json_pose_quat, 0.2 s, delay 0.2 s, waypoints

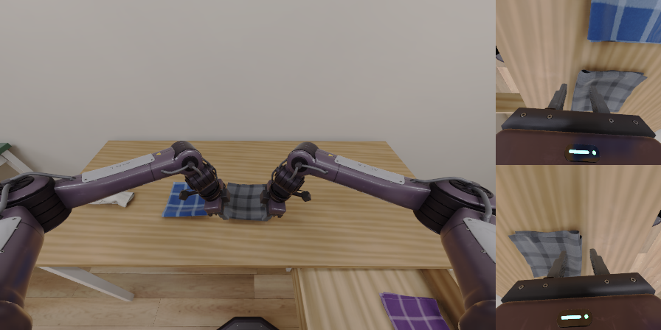R 490 -62 887, 7 26 -96, -100 0 -7, 44. L 495 79 888, 7 -26 -96, 100 0 7, 43. Base. Head 0 45. Camera 138 0 1482, 70 0 -71, 0 -100 0
{"right": {"position": [0.490, -0.062, 0.887], "rotation": [0.118, -0.704, 0.697, 0.068], "gripper": 0.044}, "left": {"position": [0.495, 0.079, 0.888], "rotation": [0.117, 0.702, 0.699, -0.069], "gripper": 0.043}, "base": [0.000, 0.000, 0.000], "head": [-0.002, 0.786]}

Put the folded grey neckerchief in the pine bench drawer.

{"right": {"position": [0.505, -0.062, 0.856]}, "left": {"position": [0.514, 0.081, 0.856]}, "base": [0.000, 0.001, 0.000], "head": [-0.001, 0.786]}
